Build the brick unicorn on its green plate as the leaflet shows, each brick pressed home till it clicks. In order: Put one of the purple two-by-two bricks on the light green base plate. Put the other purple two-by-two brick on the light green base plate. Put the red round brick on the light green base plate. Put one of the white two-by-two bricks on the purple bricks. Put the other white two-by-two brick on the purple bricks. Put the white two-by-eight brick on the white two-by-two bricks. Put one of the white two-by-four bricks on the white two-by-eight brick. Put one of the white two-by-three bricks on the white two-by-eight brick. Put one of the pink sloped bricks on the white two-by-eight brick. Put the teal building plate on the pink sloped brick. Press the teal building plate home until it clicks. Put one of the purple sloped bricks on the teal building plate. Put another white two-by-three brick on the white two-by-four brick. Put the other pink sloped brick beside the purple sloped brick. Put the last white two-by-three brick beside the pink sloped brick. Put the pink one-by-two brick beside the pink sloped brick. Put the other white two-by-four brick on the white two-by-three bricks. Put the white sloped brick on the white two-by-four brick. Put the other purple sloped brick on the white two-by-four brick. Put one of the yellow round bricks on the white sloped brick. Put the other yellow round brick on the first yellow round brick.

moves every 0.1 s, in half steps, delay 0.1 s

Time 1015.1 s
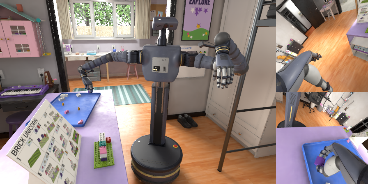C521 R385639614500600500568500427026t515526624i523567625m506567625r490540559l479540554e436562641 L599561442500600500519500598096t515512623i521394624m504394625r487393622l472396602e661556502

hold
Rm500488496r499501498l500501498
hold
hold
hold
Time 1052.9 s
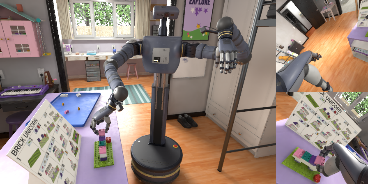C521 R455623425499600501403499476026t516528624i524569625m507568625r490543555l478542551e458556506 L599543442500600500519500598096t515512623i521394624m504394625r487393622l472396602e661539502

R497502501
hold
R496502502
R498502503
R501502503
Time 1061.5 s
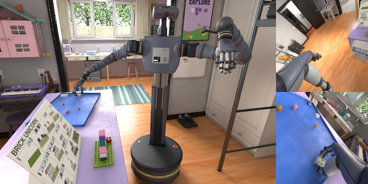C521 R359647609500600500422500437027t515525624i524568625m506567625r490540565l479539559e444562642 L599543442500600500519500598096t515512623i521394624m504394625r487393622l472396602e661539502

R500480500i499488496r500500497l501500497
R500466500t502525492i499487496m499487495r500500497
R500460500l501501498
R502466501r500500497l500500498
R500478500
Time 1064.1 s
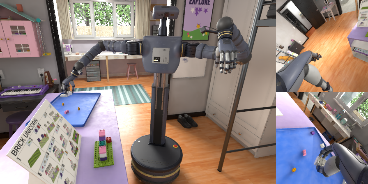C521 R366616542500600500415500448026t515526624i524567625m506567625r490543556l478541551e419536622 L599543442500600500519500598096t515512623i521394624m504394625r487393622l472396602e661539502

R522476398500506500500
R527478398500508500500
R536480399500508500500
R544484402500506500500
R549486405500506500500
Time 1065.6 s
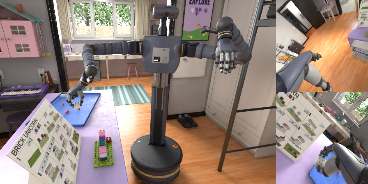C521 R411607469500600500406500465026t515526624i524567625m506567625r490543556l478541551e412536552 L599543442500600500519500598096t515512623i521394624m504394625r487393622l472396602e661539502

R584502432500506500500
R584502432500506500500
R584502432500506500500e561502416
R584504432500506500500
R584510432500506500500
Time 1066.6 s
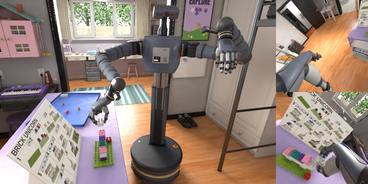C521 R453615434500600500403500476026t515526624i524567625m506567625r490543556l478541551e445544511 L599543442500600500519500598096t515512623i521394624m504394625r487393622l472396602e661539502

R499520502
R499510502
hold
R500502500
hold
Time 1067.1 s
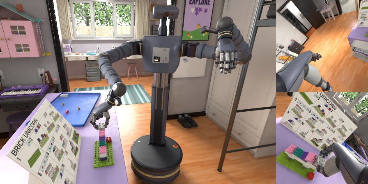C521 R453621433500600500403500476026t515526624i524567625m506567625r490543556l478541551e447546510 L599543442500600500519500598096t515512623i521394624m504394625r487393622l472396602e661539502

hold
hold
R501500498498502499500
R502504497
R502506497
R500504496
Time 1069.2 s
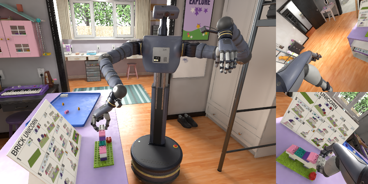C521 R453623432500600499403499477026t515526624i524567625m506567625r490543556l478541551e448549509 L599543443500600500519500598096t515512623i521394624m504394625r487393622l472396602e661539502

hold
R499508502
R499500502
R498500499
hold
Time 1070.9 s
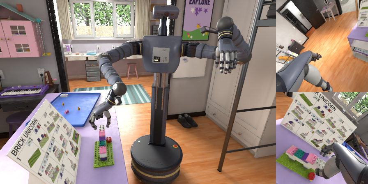C521 R453619432500600499403499477049t515515625i524579625m507578625r490542559l478540554e447547510 L599543442500600500519500598096t515512623i521394624m504394625r487393622l472396602e661539502

R500458500r500501503l500501503e493472500 Le500500500
R500468500r500500502l501499502
R500482500r500500502l501499503
R500496500
Rr500499501l500500501
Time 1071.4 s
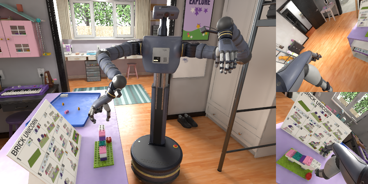C521 R453610433500600499403499477051t515514625i524579625m507579625r490541565l479539559e445541510 L599543442500600500519500598096t515512623i521394624m504394625r487393622l472396602e661539502

hold
Rr500499501
R500510500e500510500 L500510500e500510500
R500526500e500526500 L500526500e500526500
R500540500e499540502 L500540500e500542500
R500550500e500546500 L500548500e502546501
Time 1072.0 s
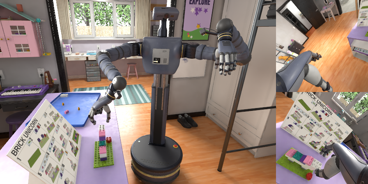C521 R453612432500600499403499477051t515514625i524579625m507579625r490540566l478539560e445544510 L599545442500600500519500598096t515512623i521394624m504394625r487393622l472396602e661542502

R500554500e500548500 L500552500e502546504
R500550500e500548500 L500550500e502546501
R499538502e499542502 L499540502e499542497
R500524500e497532501 L499526502e496534495
R500508500
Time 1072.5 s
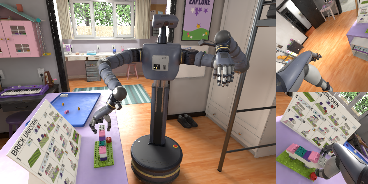C521 R453626432500600499403499477051t515514625i524579625m507579625r490540566l478539560e445557510 L599559442500600500519500598096t515512623i521394624m504394625r487393622l472396602e662554502

hold
hold
hold
hold
R500488500
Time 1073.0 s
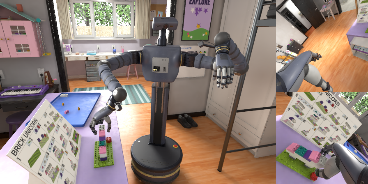C521 R453627432500600499403499477051t515514625i524579625m507579625r490540566l478539560e445559510 L599560442500600500519500598096t515512623i521394624m504394625r487393622l472396602e661556502

R500474500
R500480500
hold
hold
R500500500
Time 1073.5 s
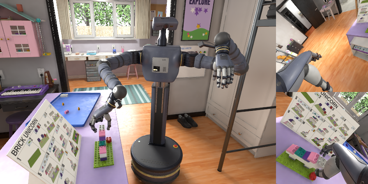C521 R453624432500600499403499477051t515514625i524579625m507579625r490540566l478539560e445557510 L599560442500600500519500598096t515512623i521394624m504394625r487393622l472396602e661556502

hold
Rt500498500i499504501m499496498
Rt500490501i497513502m498479488
Rt500481500i495520500m499467468
Rt500479499i494519498m500473459
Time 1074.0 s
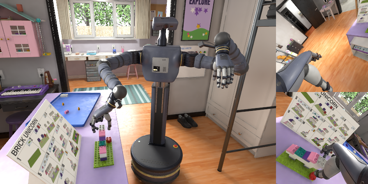C521 R453624432500600499403499477055t515507625i522590627m505564617r490540566l478539560e445557510 L599561442500600500519500598096t515512623i521394624m504394625r487393622l472396602e661556502

Rt500485498i494512497m501487469
Rm501498482
Rt500497499
hold
R500496500t500508501i500497501
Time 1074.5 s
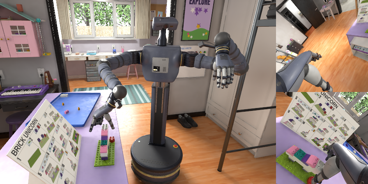C521 R453624432500600499403499477072t515488623i515605624m506544575r490540566l478539560e445557510 L599561442500600500519500598096t515512623i521394624m504394625r487393622l472396602e661556502

R499478502t500516502i500489502
R494460506500498500500t500515501i500488501
R474452526500488500500t500512500i500487500
R453456548500478500500t500510500i500489500e426464560
R435476565500470500500t500506500i500488500
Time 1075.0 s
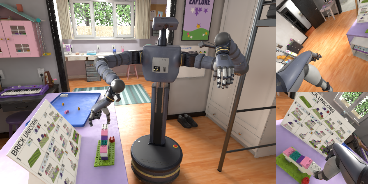C521 R450615436499600498404499471045t515507625i515589625m506544575r490540566l478539560e440553514 L600561442500600500519500598096t515512623i521394624m504394625r487393622l472396602e661556502

R427496574501466498500t500505500i500495500
R425508576501464498500i500496500
R428512575502464501500t500500499
R428512575502464501500t500506499i500491499m500500498r500500499l500500499e441498612
R428512575500466500500t500501500i500498500m500500499r501500500l501500500
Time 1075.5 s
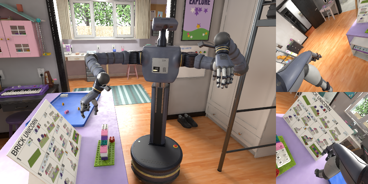C521 R432615455500600499417499444034t515513624i515580626m506544575r490540566l478539560e417551541 L599560442500600500519500598096t515512623i521394624m504394625r487393622l472396602e661557502

R427514577500468500500i500502500r500500501
R425516576500470500500r500500501
R427514574501474498500m500500501
R428514575501476498500
R427516574500476500500
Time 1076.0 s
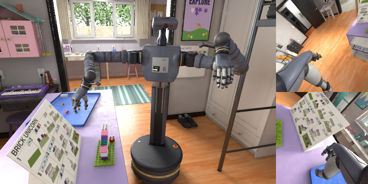C521 R410619478500600499439500420033t515514624i515579625m506544574r490540566l479539560e408552572 L599561442500600500519500598096t515512623i521394624m504394625r487393622l472396602e661556502

R427516574500478500500
R427516574500482500500
R427518574500484500500
R427520574502484501500
R428520575502486501500e516506553
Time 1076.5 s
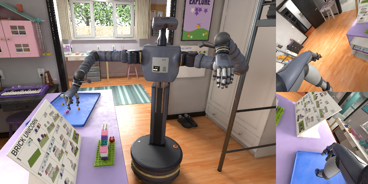C521 R389624499500600499455500411033t515514624i515579625m506544574r490540566l479539560e409554596 L599561442500600500519500598096t515512623i521394624m504394625r487393622l472396602e661556502

R428520575500488500500e513508546
R428520572500488500500e512506536
R428526572500488500500
R433534568500488500500
R448542555502490501500
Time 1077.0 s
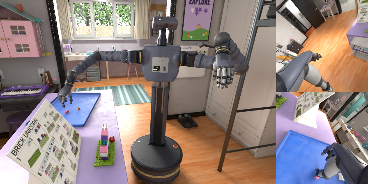C521 R370631520501600500466500406033t515514624i515579625m506544574r490540566l479539560e412555607 L599560442500600500519500598096t515512623i521394624m504394625r487393622l472396602e661556502

R466544535
R483538515500496500500
R495526504
R499516502
R502510501
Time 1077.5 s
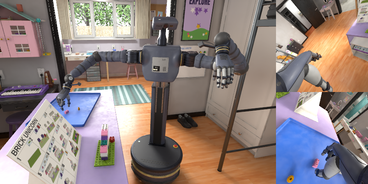C521 R363640526501600500470500405033t515514624i515579625m506544574r490540566l479539560e412557606 L599561442500600500519500598096t515512623i521394624m504394625r487393622l472396602e661556502

hold
R500502500
hold
hold
R502516501t500505500i500496500
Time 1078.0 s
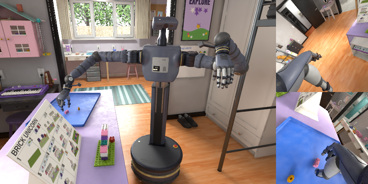C521 R363641526500600500470500405033t515514624i515579625m506544574r490540566l479539560e412557605 L599561442500600500519500598096t515512623i521394624m504394625r487393622l472396602e661556502

R502530501499502502500i500495500
R500528500t500505500i500495500
R500522500500500500500t500504500i500495500
R500512500t500504500i500495500
Rt500504500i500495500
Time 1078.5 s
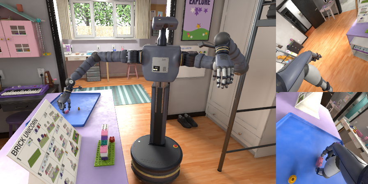C521 R363648526500600500470500405023t515520624i515573625m506544574r490540566l479539560e411557602 L599561442500600500519500598096t515512623i521394624m504394625r487393622l472396602e661556502

Rt500504500i500495500
Rt500504500i500495500
Rt500504500i500495500
Rt500504499i500496499
Rt500511497i501489497m500500497r500500498l500500498
Rt501518495i502483495r500500497l500500497
R500492500t502520494i503481494m500500497r500500497e497492501
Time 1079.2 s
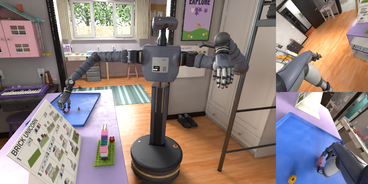C521 R363648526500600500470500405015t515525624i515567625m506544573r490540565l479539559e411557602 L599561442500600500519500598096t515512623i521394624m504394625r487393622l472396602e661556502

R500480500t502520495i504480494m500500497r500500497l501500497e500486507
R502468501i503480494m500500497r500500497e504490517
R500458500m500500497r500500497l501501498e508496524
R500464500t502520494m500500497r500500497l500500498
R500478500
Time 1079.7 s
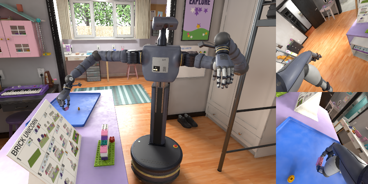C521 R363640526500600500470500405015t515526624i515566625m506544568r490540560l479540555e411555605 L599560442500600500519500598096t515512623i521394624m504394625r487393622l472396602e661556502

R500490500m500500497r500501497l500500498
hold
Rm500500497l500501499
hold
R501498498m500501498r499501499l500501499
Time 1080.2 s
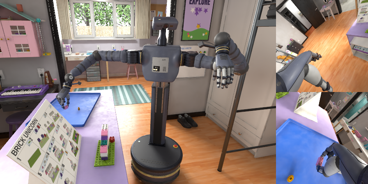C521 R363638526500600500470500405015t515526624i515567625m507544564r490541557l479540552e412555606 L599561442500600500519500598096t515512623i521394624m504394625r487393622l472396602e661556502

R508484491
R520470480500502500500
R539464461500508500500r500502499l500501499
R558462440500510500500
R567466429500510500500
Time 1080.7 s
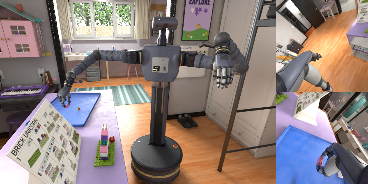C521 R369632520500600500466500406015t515526624i515567625m507545562r490543556l478541551e412553607 L599560442500600500519500598096t515512623i521394624m504394625r487393622l472396602e661556502

R569470425500512500500
R570474424500512500500
R570474424500512500500
R570474424500512500500
R570474424500514500500
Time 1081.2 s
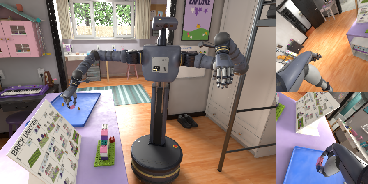C521 R387624501500600500457500410015t515526624i515567625m507545562r490543556l478542551e410553599 L599561442500600500519500598096t515512623i521394624m504394625r487393622l472396602e661556502

R570474424500516500500
R570476424500518500500
R572476425498520499500
R572478425498522499500e502498408
R572478425500524500500e508494398
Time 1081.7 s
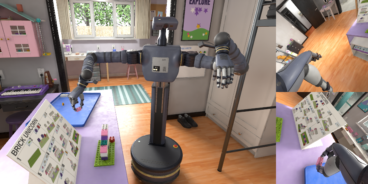C521 R408617477500600499442499419015t515526624i515567625m507545562r490543556l478542551e407555579 L599561442500600500519500598096t515512623i521394624m504394625r487393622l472396602e661556502

R570478424499526502500
R570478424499528502500
R572480425500530500500
R572480425500532500500
R572482425500532500500t501519494e559492386
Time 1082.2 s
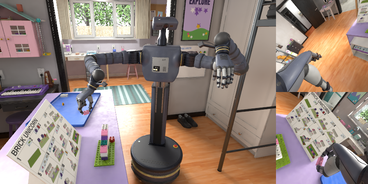C521 R428611456499600499422499437015t515526624i515567625m507545562r490543556l478542551e413554549 L599561442500600500519500598096t515512623i521394624m504394625r487393622l472396602e661556502

R573480423500534500500e569488388 Le500500500
R573482423500534500500
R573486423500534500500
R569494425499534502500
R557518441499528502500
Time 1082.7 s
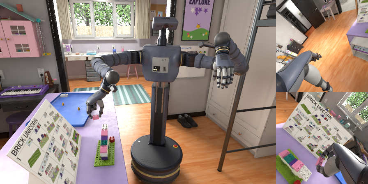C521 R448606434500600499406499466015t515526624i515567625m507545562r490543556l478542551e434553519 L599561442500600500519500598096t515512623i521394624m504394625r487393622l472396602e661556502

R540538459497518501500
R518540479498508499500
R503530495500502500500
R497520501
R499512502
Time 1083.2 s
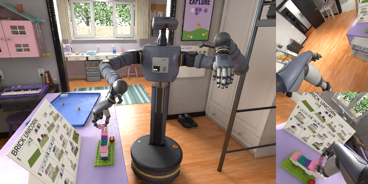C521 R455615426499600499403499478015t515526624i515567625m507545562r490543556l478542551e450558507 L599561442500600500519500598096t515512623i521394624m504394625r487393622l472396602e661556502

R500506500
hold
hold
hold
R507500504500506500500e508496495
R515500507500512500500e514494493 Le501502498
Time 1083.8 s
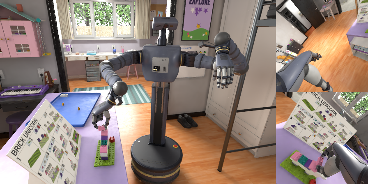C521 R455616426499600499403499477015t515526624i515567625m507545562r490543556l478542551e450559507 L599561442500600500519500598096t515512623i521394624m504394625r487393622l472396602e661556502

R515500507499512502500
R510500504499510502500
R506498502500508500500
R503500502
hold
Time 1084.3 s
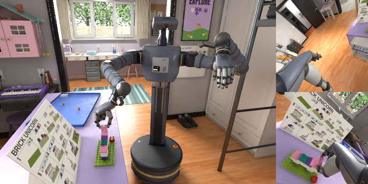C521 R458616428498600499401498487015t515526624i515567625m507545562r490543556l478542551e453558506 L599561442500600500519500598096t515512623i521394624m504394625r487393622l472396602e661556502

R502500501
hold
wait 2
R499502502500502500500
R500504504
R501504503
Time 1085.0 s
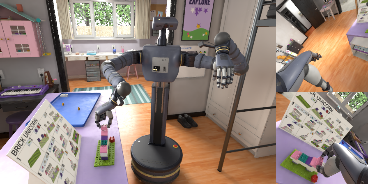C521 R458617428498600499401498488015t515526624i515567625m507545562r490543556l478542551e453559506 L599561442500600500519500598096t515512623i521394624m504394625r487393622l472396602e661556502

R500504500502500501500
R501504498t501519495i504479493
hold
R500502500
R497502501
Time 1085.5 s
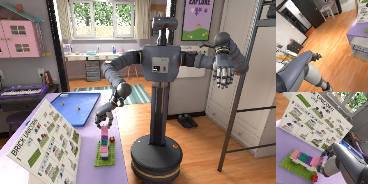C521 R458617428498600500401498488015t515526624i516566625m507545562r490543556l478542551e454559505 L599561442500600500519500598096t515512623i521394624m504394625r487393622l472396602e661556502

R496502502
hold
R499502502
R502504501
hold
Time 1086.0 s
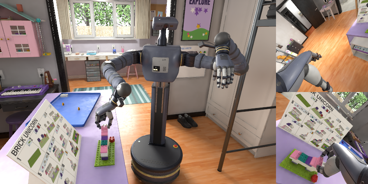C521 R458618428498600500401498488015t515525624i516566625m507545562r490543556l478542551e453559506 L599561442500600500519500598096t515512623i521394624m504394625r487393622l472396602e661556502

R500506500
R500510500
R500514500
R500516500
R500514500
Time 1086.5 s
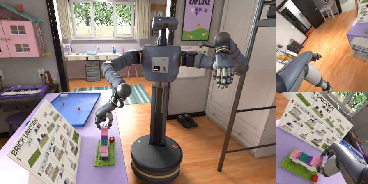C521 R458619428498600499401498488015t515526624i516566625m507545562r490543556l478542551e453560506 L599561442500600500519500598096t515512623i521394624m504394625r487393622l472396602e661556502

hold
R500512500
R500508500
R500502500t502520495
R500502500
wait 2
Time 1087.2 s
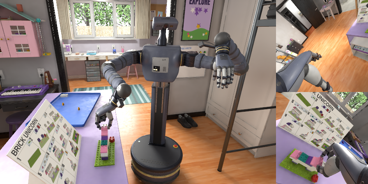C521 R458618428498600500401498488015t515526624i516566625m507545562r490543556l478542551e453560506 L599561442500600500519500598096t515512623i521394624m504394625r487393622l472396602e661556502

R500502500t501510498i501490497
R500500500t499500500i500499500
Rt500498500i500501500
R500500500t500497500i500502500
R500498500t500497500i500503500
R500494500t500493500i500508500m500499503r500499502l500499501
R500480500t500492500i500510500m500499506r500496504l501498505
R500470500i499507500r500499505l500499504
R500466500m500500506r500499503l501498504
